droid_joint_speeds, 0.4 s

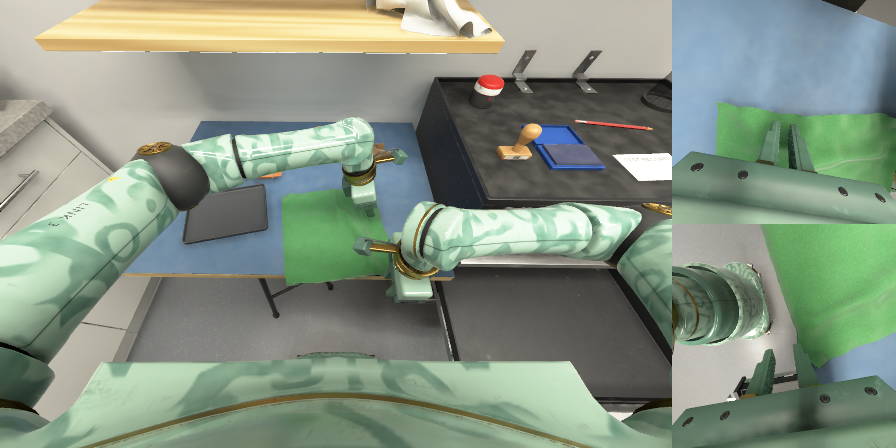R joints 69 40 -86 138 99 -113 43, 299 -115 841, 0 7 -100, 100 0 0, 26. L joints 83 3 -89 74 106 -84 3, 493 -88 836, -4 -28 -96, -100 1 4, 13. Torso joints 280. Base. Head 0 58. Camera 158 0 1301, 53 0 -85, 0 -100 0

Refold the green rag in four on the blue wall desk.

[0.08, 0.00, 0.00, 0.03, 0.10, -0.02, 0.05, 0.76, 0.04, 0.00, 0.01, 0.01, 0.04, -0.04, 0.03, 0.86, 0.000, 0.000, 0.000, 0.000, 0.00, 0.00]
